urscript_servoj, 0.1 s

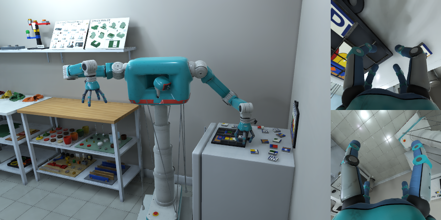R joints 49 84 -30 128 101 -102 -33, 335 -349 334, 0 0 -100, 0 100 0, 126, tips 0 -73 123, 72 0 123, 0 72 123, -72 0 123. L joints -21 41 21 107 -134 96 71, 221 561 41, 1 0 -100, 16 99 0, 56, tips 0 35 123, 34 0 123, 0 -35 123, -35 0 123. Torso joints 593. Base. Camera 1764 307 756, -94 -15 -31, -14 99 -4
servoj([0.8607, 1.4578, -0.5259, 2.2313, 1.7637, -1.7793, -0.5776]) # right
rq_move(0) # right
set_thumb([0.000, -0.073, 0.123]) # right
set_index([0.072, 0.000, 0.123]) # right
set_middle([0.000, 0.072, 0.123]) # right
set_ring([-0.072, 0.000, 0.123]) # right
servoj([-0.3629, 0.7154, 0.3648, 1.8672, -2.3403, 1.6778, 1.2437]) # left
rq_move(142) # left
set_thumb([0.000, 0.035, 0.123]) # left
set_index([0.034, 0.000, 0.123]) # left
set_middle([0.000, -0.035, 0.123]) # left
set_ring([-0.035, 0.000, 0.123]) # left
set_torso([0.593])
set_base([0.000, 0.000, 0.0000])

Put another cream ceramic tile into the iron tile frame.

servoj([0.8614, 1.4570, -0.5267, 2.2310, 1.7638, -1.7804, -0.5773]) # right
servoj([-0.2173, 0.7649, 0.3372, 1.6879, -2.3377, 1.6754, 1.2360]) # left
rq_move(141) # left
set_thumb([0.000, 0.034, 0.123]) # left
set_middle([0.000, -0.034, 0.123]) # left
set_base([0.000, 0.000, -0.0001])
